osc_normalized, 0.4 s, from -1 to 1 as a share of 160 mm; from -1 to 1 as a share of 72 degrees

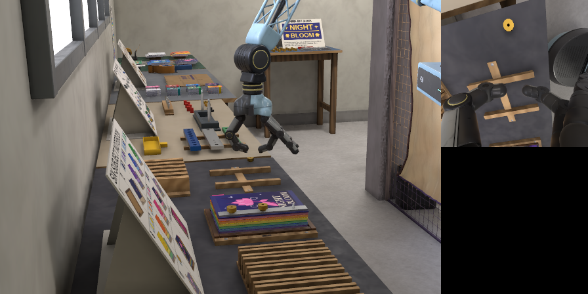R 647 -81 66, 0 1 -100, -100 3 0, 27, tips 0 -26 157, 30 123 158, 0 24 160, -30 124 157. Camera 561 1594 526, 11 -96 -26, -99 -10 -2

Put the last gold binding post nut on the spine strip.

[0.065, -0.492, -0.105, -0.002, 0.002, 0.015, 0.64, 0.000, 0.000, 0.000, 0.000, 0.000, 0.000, 0.000, 0.000, 0.000, 0.000, 0.000, 0.000]
